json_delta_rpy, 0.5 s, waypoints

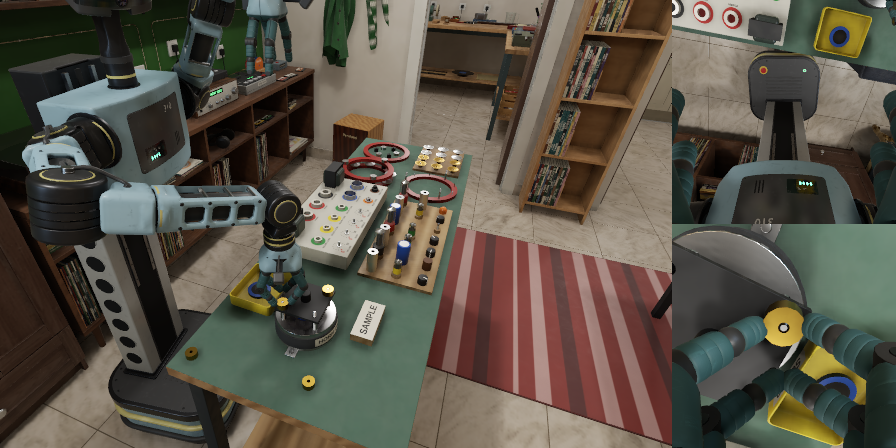R 495 -249 103, 0 -1 -100, -96 -28 0, 18, tips 17 -17 130, 19 17 131, -19 6 127, -19 -6 127. L 412 0 510, 0 0 -100, 0 -100 0, 112, tips 19 66 131, 19 -66 131, -19 -66 131, -19 66 131. Base. Camera 703 -811 680, -14 82 -56, 98 19 3

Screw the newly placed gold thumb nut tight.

{"right": {"position": {"x": 2.3, "y": 1.1, "z": 0.0}, "rotation": {"roll": 0.1, "pitch": -0.2, "yaw": -7.3}, "grip": 0.03, "thumb": {"thumb_x": 1.2, "thumb_y": 10.9, "thumb_z": -3.2}, "index": {"index_x": 0.0, "index_y": -19.4, "index_z": -8.2}, "middle": {"middle_x": 0.0, "middle_y": -5.9, "middle_z": -3.0}, "ring": {"ring_x": 0.0, "ring_y": 6.9, "ring_z": -3.0}}, "left": {"position": {"x": 0.2, "y": 0.2, "z": -0.2}}, "base": {"forward": -0.5, "left": 0.0, "turn_left": 0.0}}
